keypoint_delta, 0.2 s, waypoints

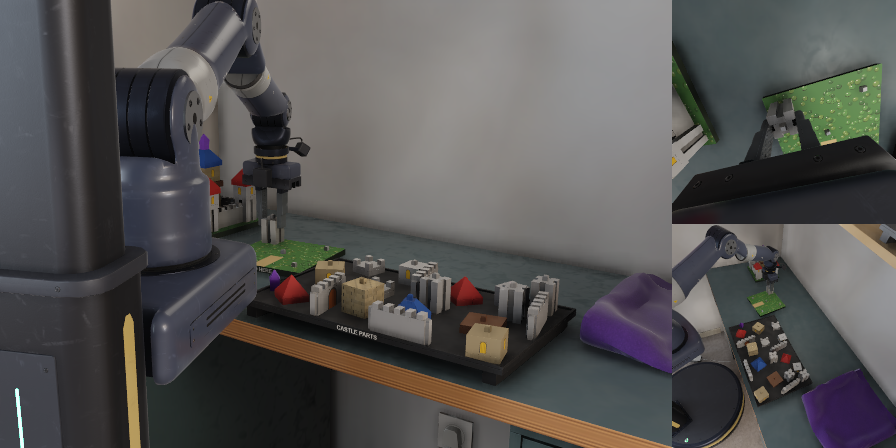R -126 408 1607, 0 100 1, 88 0 -47, 33. Base. Camera 1202, 0 25 97, 100 -1 0

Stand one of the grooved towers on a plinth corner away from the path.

R501500500486500508512500494 B500500500
